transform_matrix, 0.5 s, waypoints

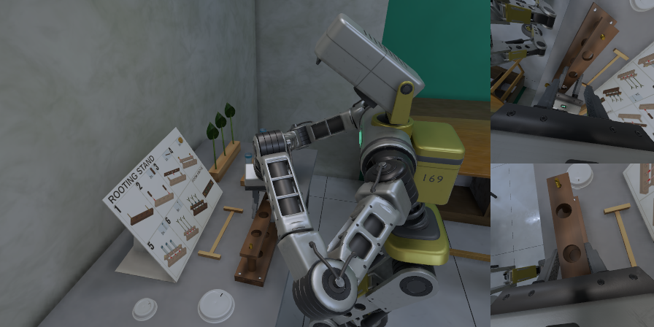R 356 147 95, 1 58 -81, 100 -1 0, 46. L 329 211 216, 11 -35 -93, 96 27 1, 48. Base. Camera 171 854 722, 27 -81 -52, -96 -29 -4
right matrix: 0.007 1.000 0.005 0.356 0.814 -0.009 0.581 0.147 0.581 0.000 -0.814 0.095; gripper: 0.046
left matrix: -0.248 0.962 0.114 0.329 0.895 0.272 -0.354 0.211 -0.371 0.015 -0.928 0.216; gripper: 0.048
base: 0.000 0.000 0.000

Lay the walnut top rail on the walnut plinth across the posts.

right matrix: 0.006 1.000 0.006 0.356 0.815 -0.008 0.580 0.147 0.580 0.002 -0.815 0.094; gripper: 0.070
left matrix: -0.246 0.963 0.114 0.328 0.894 0.271 -0.356 0.211 -0.374 0.015 -0.927 0.216
base: -0.001 0.000 0.000
